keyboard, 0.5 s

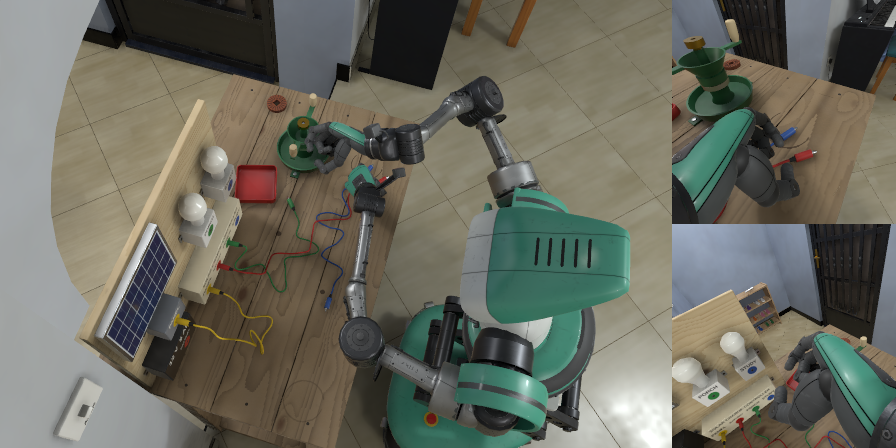R -11 1063 661, -73 59 -34, -42 0 91, 13, tips 18 27 106, 17 67 108, 6 44 74, -10 40 66, -21 39 59. L 163 1387 793, 43 85 30, 57 0 -82, 13, tips 17 -26 106, 17 -65 108, 6 -43 74, -10 -40 66, -21 -39 59. Base. Camera 1423, 4 90 43, 100 -4 0

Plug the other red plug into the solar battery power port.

R> x1 L> d7 f8 w8 e1 x1 thumb 0 0 -1 index 0 -1 0
